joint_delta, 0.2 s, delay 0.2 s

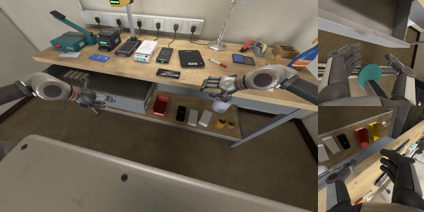R joints 78 54 -82 104 -87 49 144, 581 -140 179, 34 58 -74, 3 78 63, 57, tips 0 -44 145, 23 30 147, 0 30 147, -23 30 147. L joints 99 103 -110 128 -92 48 -57, 407 384 134, 47 -32 -82, 8 -91 40, 56, tips 0 44 145, 23 -30 147, 0 -30 147, -23 -30 147. Torso joints 616. Camera 121 17 590, 58 14 -80, 23 -97 0

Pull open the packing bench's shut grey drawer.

R355608516550525267457480t500514499i500493499m500493499r500493499 L441521357479463267425476t500483500i500507500m500507500r500507500
